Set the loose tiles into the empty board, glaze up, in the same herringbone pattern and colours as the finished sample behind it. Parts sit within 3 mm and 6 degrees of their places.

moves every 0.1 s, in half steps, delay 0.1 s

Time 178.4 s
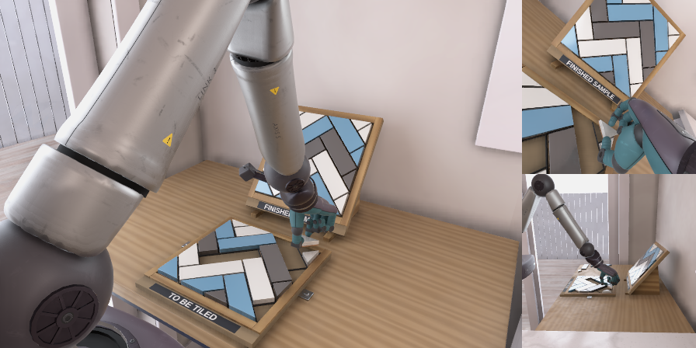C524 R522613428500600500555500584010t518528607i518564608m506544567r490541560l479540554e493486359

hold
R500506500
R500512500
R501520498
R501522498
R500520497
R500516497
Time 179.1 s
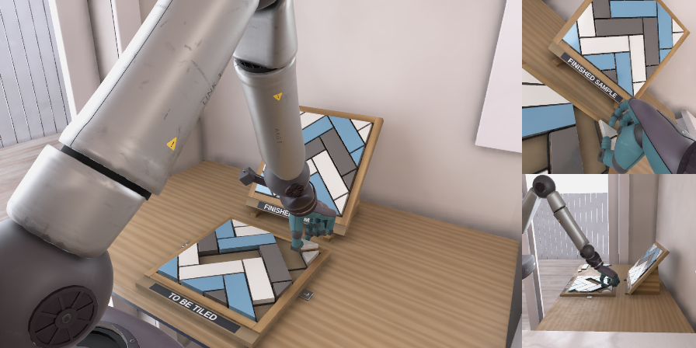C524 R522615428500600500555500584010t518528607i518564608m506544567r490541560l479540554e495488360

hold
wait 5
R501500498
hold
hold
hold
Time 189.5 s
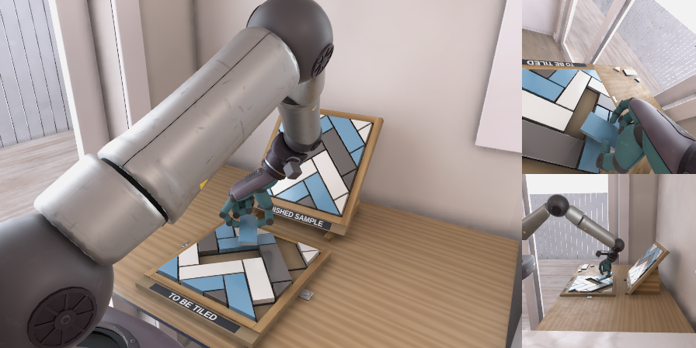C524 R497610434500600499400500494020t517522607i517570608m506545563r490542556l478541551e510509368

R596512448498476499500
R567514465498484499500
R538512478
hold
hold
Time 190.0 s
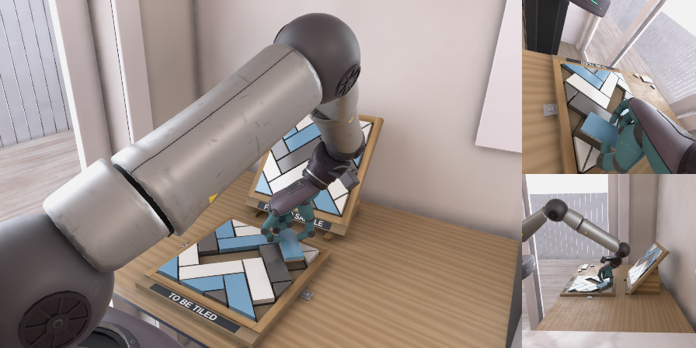C524 R513613426500600499402500481020t517522607i517570608m506545563r490542556l478541551e514513366

hold
hold
R498498499
hold
hold
R496498499
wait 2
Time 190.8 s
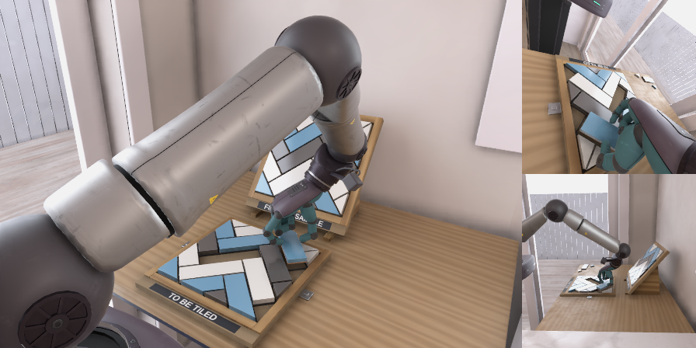C524 R514613426500600498402500480020t517522607i517570608m506545563r490542556l478541551e514513366

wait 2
R500502500497500498500
R499504502494500498500
R499512502491500499500
R499518502
R498522499496502499500
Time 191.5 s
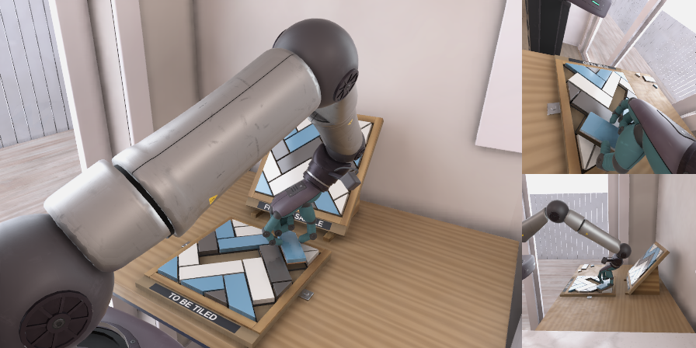C524 R513614426501600495402500480020t517522607i517570608m506545563r490542556l478541551e514515369

R501518498
R500512497
hold
R498502499
hold
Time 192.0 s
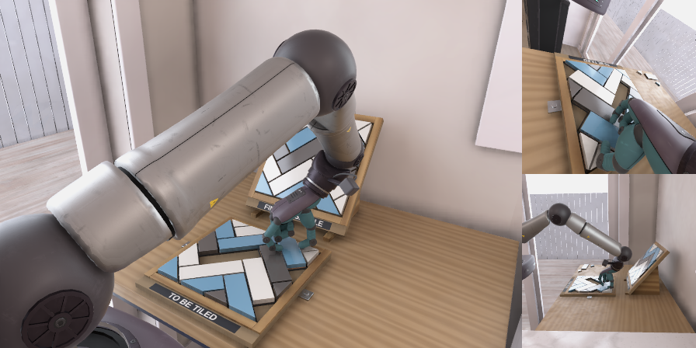C524 R514617426501600494402500481020t517522607i517570608m506545563r490542556l478541551e514517369

hold
hold
Rt500504498i500495498
Rt501500500i500499500
Rt500498500i500502500
Rt499495500i500505500
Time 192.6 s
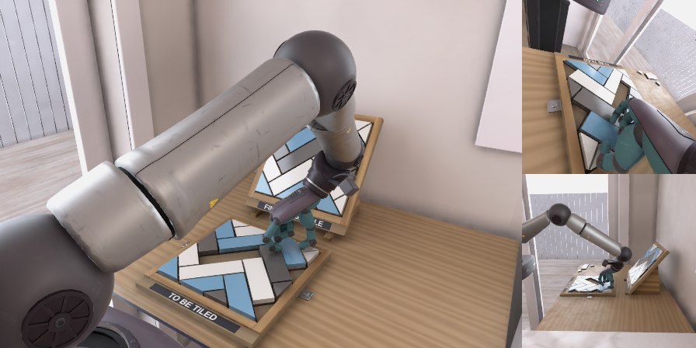C524 R514617426501600494402500481021t517522607i517570608m506545563r490542556l478541551e514517369

Rt498493500i499509499m500499503r500499502l500499501
Rt499496500i499506499m500499507r500497503l501497503
Rm500498507r500498506l501498505
Rm500500506
Rm500500505r500500503
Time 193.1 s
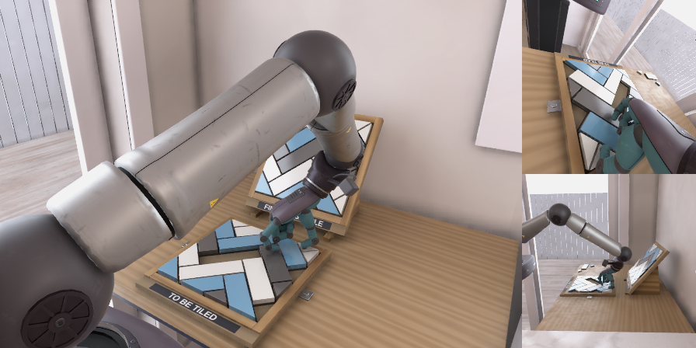C524 R513617426501600494402500481030t516515607i516578607m506543569r490540559l479539554e514517369

Rr500500502l500500502
R497492498r500500502
R493480500500504500500m500500501r500500502l500500502
R475470504500514500500r500500502
R450464508500530500500r500500502l500500502
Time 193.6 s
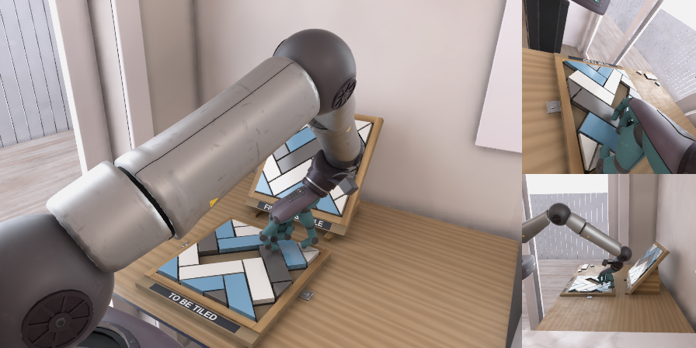C524 R513616426501600494402500482030t516516607i516578607m506543574r490540564l478539558e514515369

R419468513498546499500
R392476516497560500500
R376484519497570500500
R367490521499576502500e459434485
R364494521499578502500
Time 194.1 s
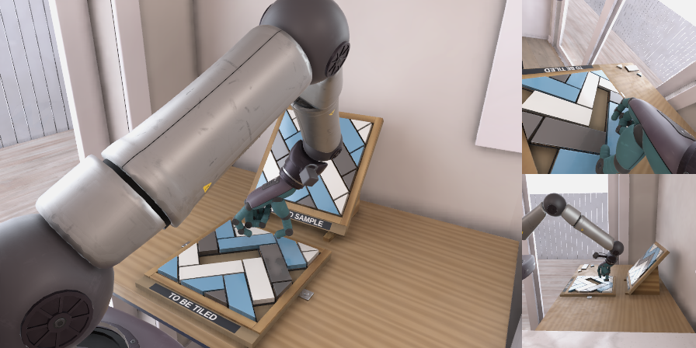C524 R494611430499600492402501518030t516516607i516578607m506543574r490540566l478539559e508503365

R364498521499578502500
R364498521499580502500
R363498523499580502500
R364498521499580502500
R363498520499578502500
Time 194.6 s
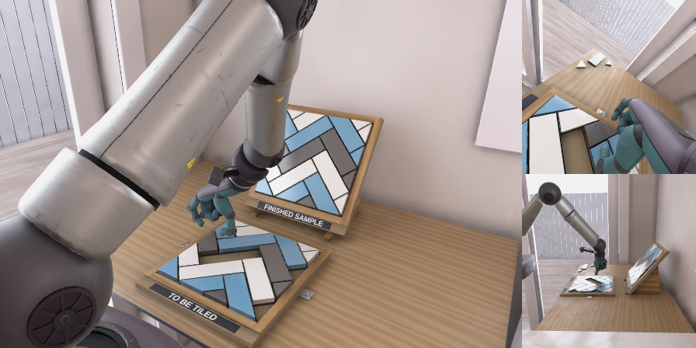C524 R470611435494600492422500563030t516516607i516578607m506543574r490540566l478539559e500494364

R364500518500578503500
R366500519500578503500
R366500519500578503500
R366498519500578503500e405498550
R366498519500578503500e394506555
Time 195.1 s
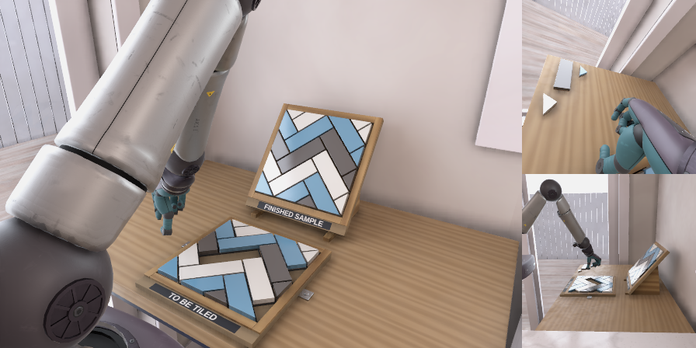C524 R439611440488599496472500596030t516516607i516578607m506543574r490540566l478539559e483490372

R366498519502580501500e386514556
R366500519502580501500e380526557
R364502518502580501500e376538556
R368506516502576501500
R376510515500572500500
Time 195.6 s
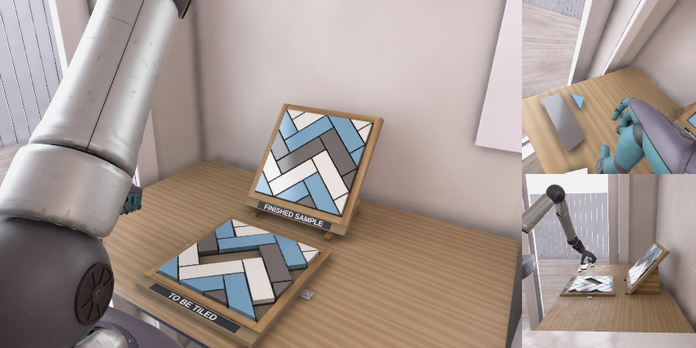C524 R411611446486599504527500596030t516516607i516578607m506543574r490540566l478539559e459495383

R397518510500560500500
R425526505500544500500
R456524500500526500500
R478516499
hold
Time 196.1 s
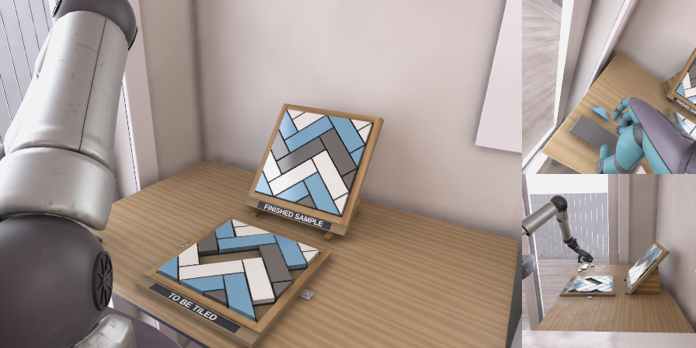C524 R394615448488599508558500582030t516516607i516578607m506543574r490540566l478539559e444505390

R498502499502502501500
hold
hold
hold
R501510496
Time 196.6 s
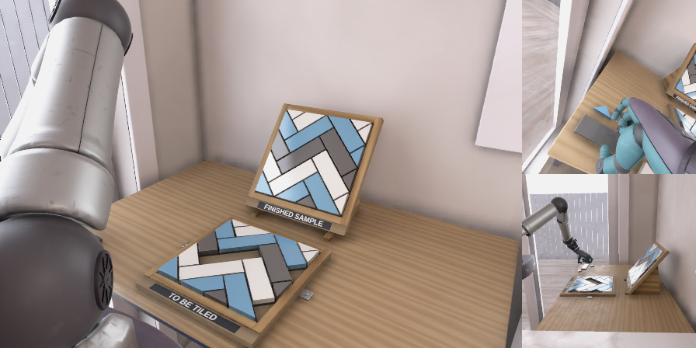C524 R393616448488599509559500581030t516516607i516578607m506543574r490540566l478539559e444505390

R501524496
R501530496
R500526497
R500518497
hold
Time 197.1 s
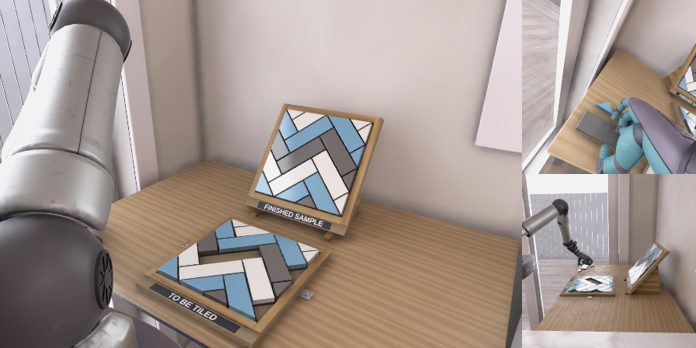C524 R393620448488599509559500581030t516516607i516578607m506543574r490540566l478539559e442508391

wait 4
R502498497
R505496496
hold
hold
hold
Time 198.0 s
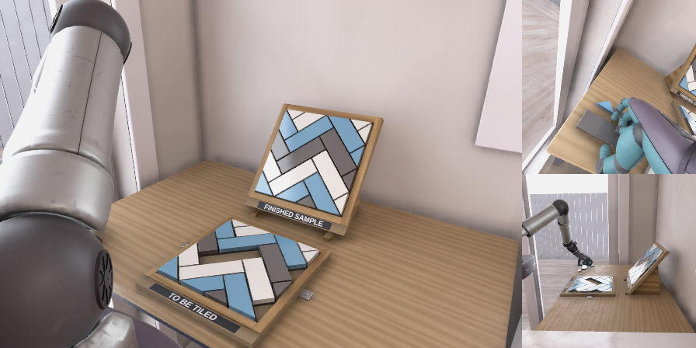C524 R393621448488599509559500581030t516516607i516578607m506543574r490540566l478539559e442508392

hold
Rt500504499i500495500
hold
Ri500495500
Rt501504500i501495500
Rt501504500i501495500
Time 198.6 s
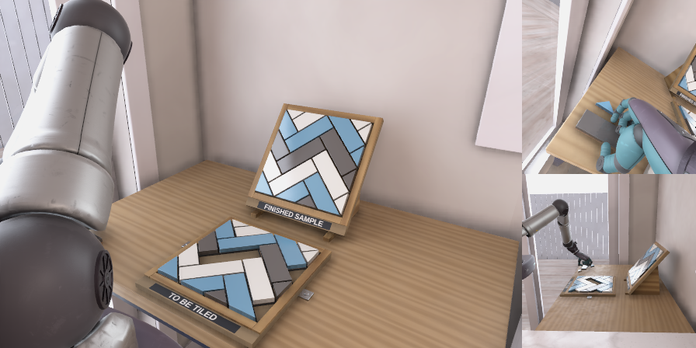C524 R393621448488599509559500581023t516519606i517573607m506543574r490540566l478539559e442508392

Ri501495500
Rt500499500i499500500
Rt499501499i500497499
Rt500504499i501495498m500500497r500500497l501501498
Rt500507498i501493497
R501496498m500500497r500500497l501501497
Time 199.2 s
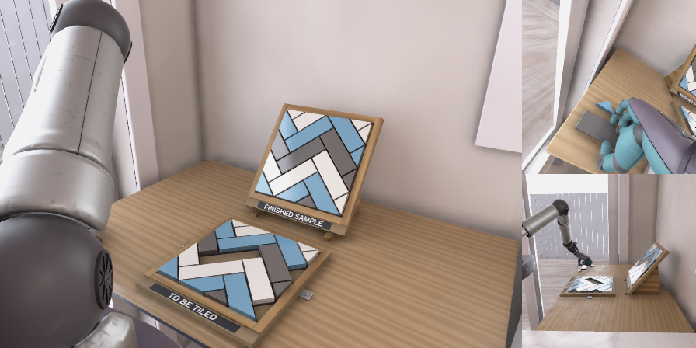C524 R393621448488599509559500581020t517521607i517570608m506543572r490540564l479539558e442508392

R501492498t500508498i501490497m500500497r500500497
R502484497m500500497r500500497l500500498
R502474497m500500497r500500497l500500498
R508466496500498500500
R517460493500496500500t500508497m500500497r500501497l500501498
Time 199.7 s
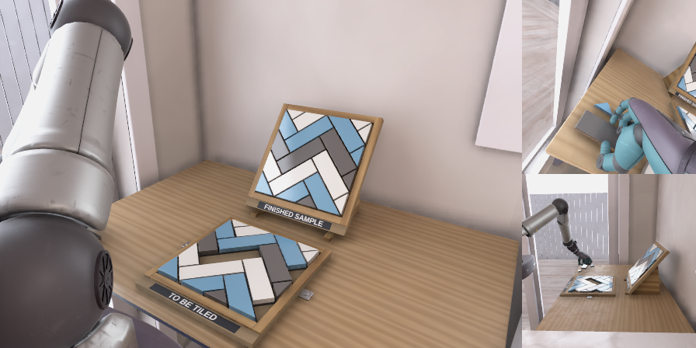C524 R394619448488599509559500581020t517521608i517570608m506543568r490540560l479540555e443507391

R533458489500492500500
R550462484500486500500
R567468479500482500500m500501498r499501498l500501498
R582476475500478500500
R594482472500476500500
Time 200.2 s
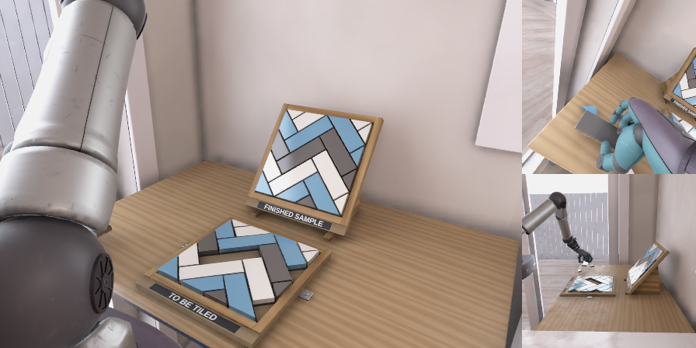C524 R402612445487599508552500585020t517521608i517570608m506544564r490541557l478542552e450499387

R607488468500472500500m500501498r500502499l500500499
R618492466500470500500
R628496462500466503500
R636498457499464502500e601466442
R646498454499462502500
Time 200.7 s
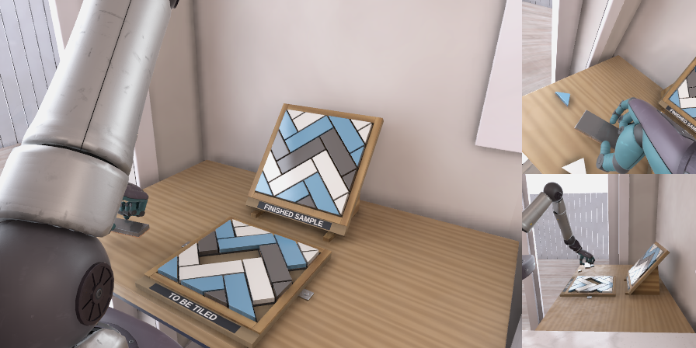C524 R427610439485599505531500595021t517521608i517570608m506545562r490543556l478542551e469488375

R653498452500460500500
R657500450500458500500
R658500451500458500500
R658500451499456502500
R654502453499458502500
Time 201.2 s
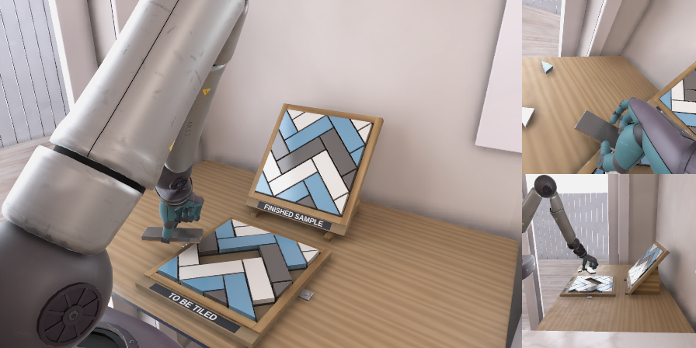C524 R455610430484599501506500600021t517521608i517570608m506545562r490543556l478542551e490486363

R645504456500462500500
R623508462500468500500
R591512472500476500500
R557512482
R529508491
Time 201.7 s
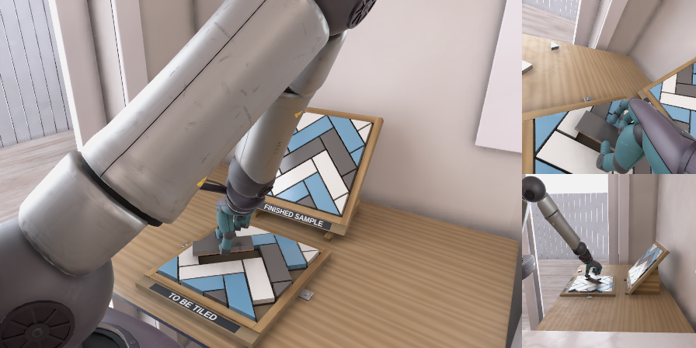C524 R480612423484599497482500598021t517521608i517570608m506545562r490543556l478542551e512492345

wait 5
R498498499
hold
R497500498
hold
R498498499502498501500
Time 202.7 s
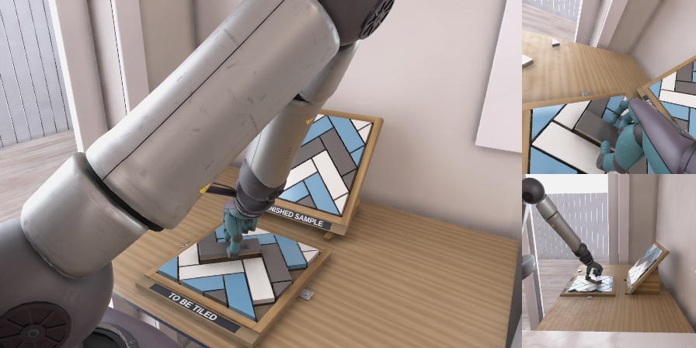C524 R482613422484599496481500598021t517521608i517570608m506545562r490543556l478542551e514494343

R498498499
hold
R498500499500500500500
R500508500
R502518501500500497500
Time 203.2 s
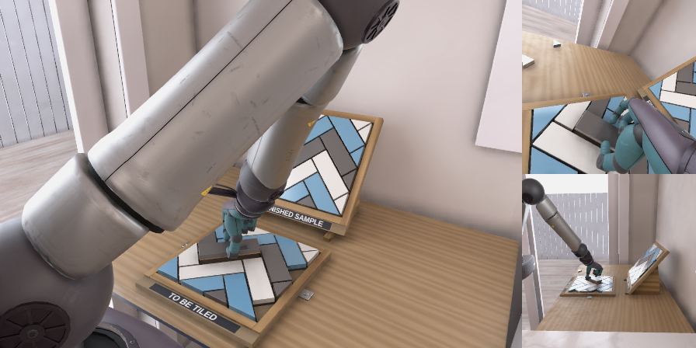C524 R482613422484599497480500598021t517521608i517570608m506545562r490543556l478542551e515495343

R502522501
R500522500
hold
hold
hold
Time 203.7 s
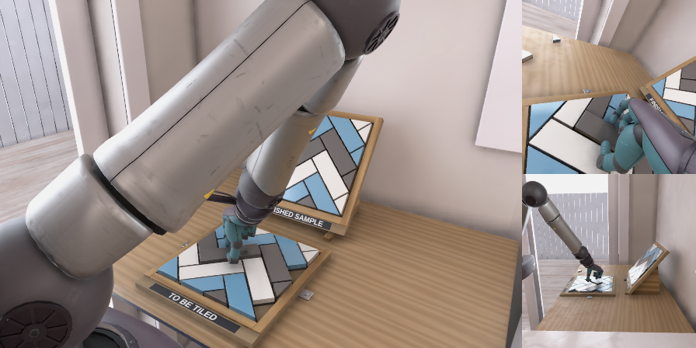C524 R482617423485599496480500598021t517521608i517570608m506545562r490543556l478542551e517498345

hold
R498500499t500506497i501493497
Rt500502499i500498499
Rt500499500i500501500
Rt500496500i500503500
R501498498t498494501i499505500
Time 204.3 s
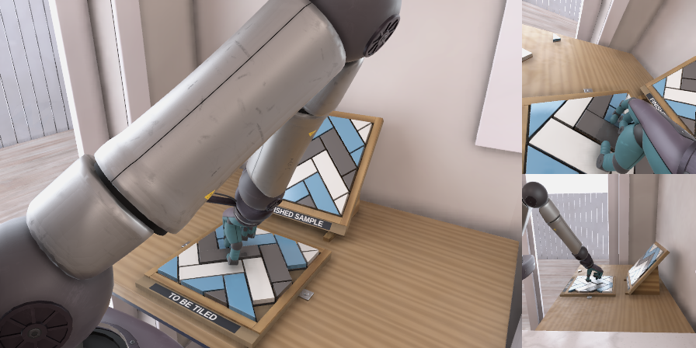C524 R482617423485599496480500598021t517521607i517570608m506545562r490543556l478542551e517498346

Rt499495500i499508499m500499505r500498504l501498504
Rm500498507r500499504l500499503
Ri500503499m500499508r500498507l501498506
Rt500500499m500500506r500499504l500500503
Rm500500505r500500503l500500503
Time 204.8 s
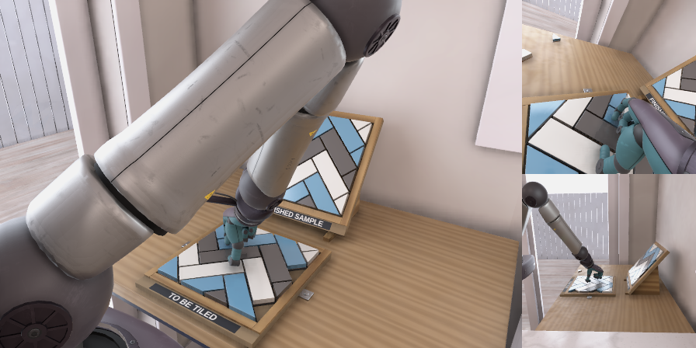C524 R482617423485599497480500598030t516515607i516578607m506544571r490541562l478540556e517498345

R498496499t500501500r500500502l500500502
R494488498500502500500r500499503
R486478500
R463470500501508498500l501500501
R434468502501516496500r500500501
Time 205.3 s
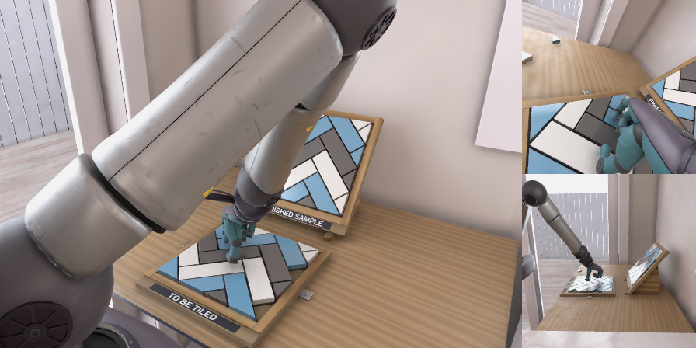C524 R480614423485599497481500598029t516516607i516578607m506543574r490540566l478540559e514495346

R398472505500526493500
R371478508501532491500l500499501e382444575
R355486510503536490500e362452586
R349492508501540488500e348464588
R347496508500540490500
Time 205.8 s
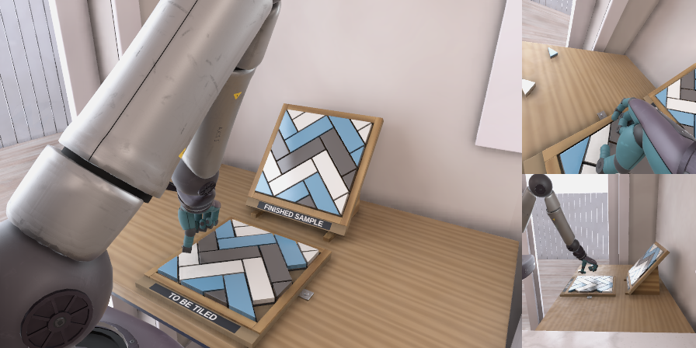C524 R459611425489599500500500600029t516516607i516578607m506543574r490540566l479539560e498486356

R348498507498540489500
R348502507498540489500
R348504507498538489500e366522567
R356510505497536490500
R373518502496532492500
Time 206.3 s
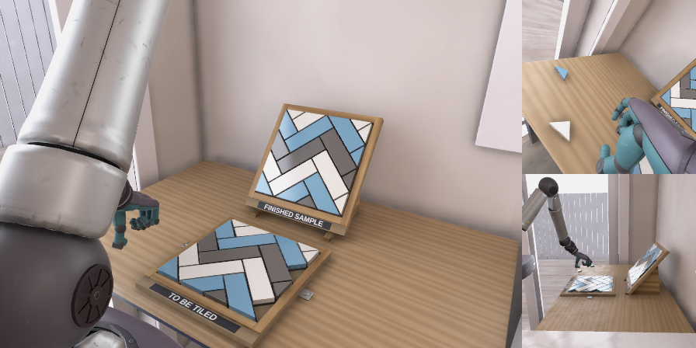C524 R426611429497600501530500595029t516516607i516578607m506543574r490540566l478539560e463486374

R405524498497524493500
R435526498498516496500
R467518498
hold
R497502498
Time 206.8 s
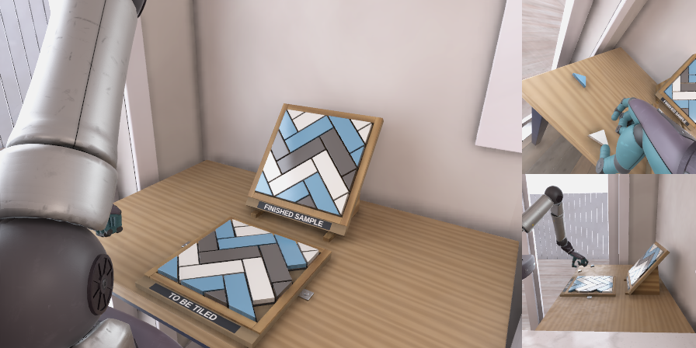C524 R413615429500600500541500591029t516516607i516578607m506543574r490540566l478539560e453492381

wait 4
R502498497
hold
hold
hold
R501514498t500503499i500495500
R501528498t501504499
R500534497t501505499i501495500
